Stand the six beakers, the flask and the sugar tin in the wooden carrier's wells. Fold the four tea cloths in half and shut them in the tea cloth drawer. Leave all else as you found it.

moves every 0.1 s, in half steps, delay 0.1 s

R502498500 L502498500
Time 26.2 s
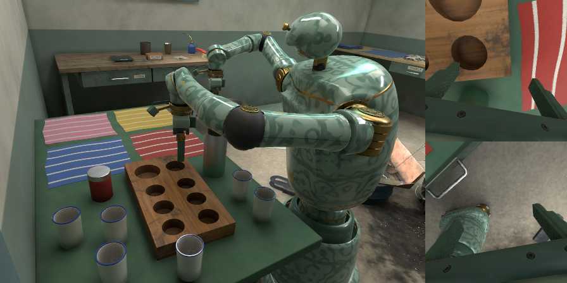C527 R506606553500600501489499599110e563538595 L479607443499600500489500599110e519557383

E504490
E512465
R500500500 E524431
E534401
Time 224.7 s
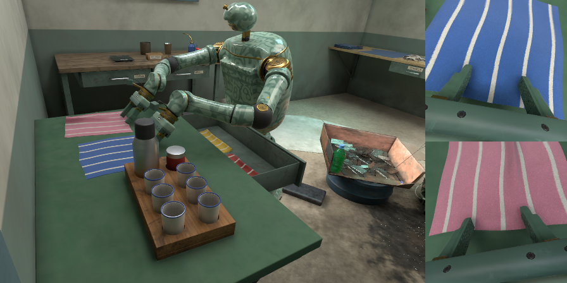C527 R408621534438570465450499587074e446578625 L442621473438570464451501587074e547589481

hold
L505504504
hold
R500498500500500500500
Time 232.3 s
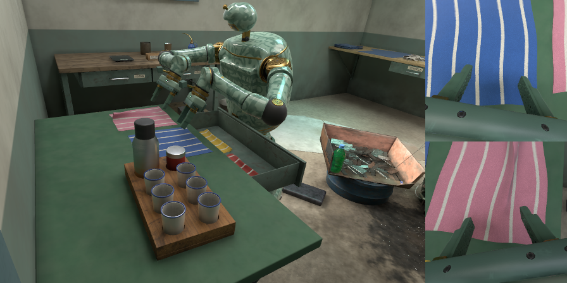C527 R440611558454584470425481563073e440573642 L473610503453584474475515596073e557582476

R479482514523474495500 L473484525497528478500
R481486513521474494497 L473488525496530482497
R482490509519472494500 L473492523497530484500
R484492505515470494500 L475494523499532485500
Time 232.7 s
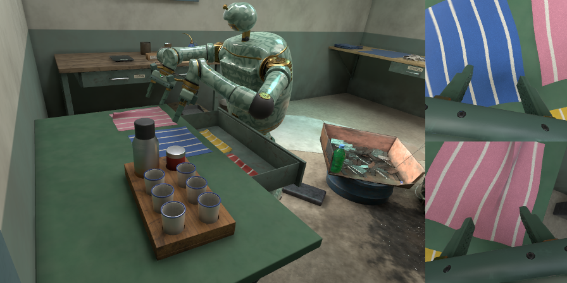C527 R435607561462590477414476545070e439569643 L467607508462590481498520598070e546578479

R486494504513468494500 L475496525501532485500
R486496504513468494500 L473496525498532487500
R485496506513468494500 L473496523498532487500
R485496506513468494500 L475496523498534487500
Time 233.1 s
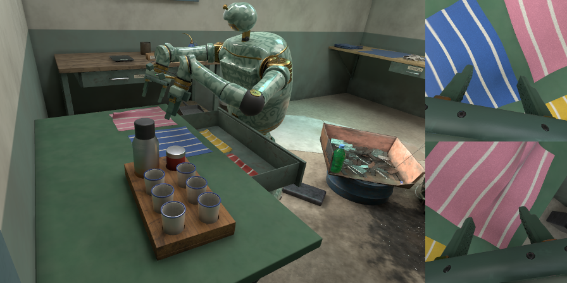C527 R432606562472594479405477522070e439569644 L461606512469594488523520595070e537577482

R485496506513468494500 L475496523500534487500
R486496504513468494500 L475496523498532487500
R484496503513468494500 L475494523498532487500
R484496505513468494500 L475494523498532487500
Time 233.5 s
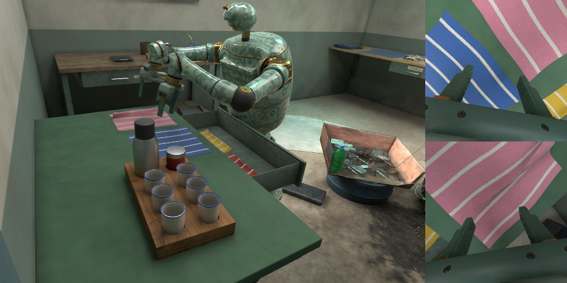C527 R429606563482597482402481497070e439569643 L455606517477597494547517587070e530575487

R485496506513468494500 L475496523500532487500
R485496506513468494500 L473496523498532487500
R485496506513468494500 L473494523498534487500
R485494506513468494500 L476494522498534487500
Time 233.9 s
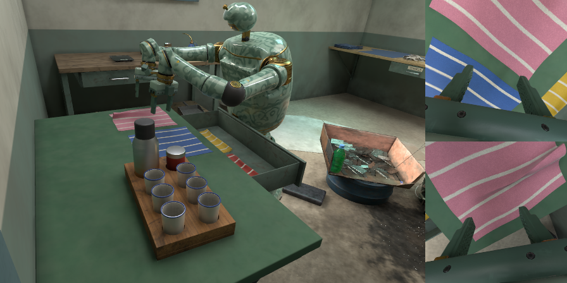C527 R426605564489599488404487475070e440568640 L450605521485599497565512575070e521573494

R485494506513468494500 L476496522498532487500
R485494506512468496500 L476496522498532487500
R485496506510472495500 L479496520499530489500
R488496504510476495500 L482496517499524491500
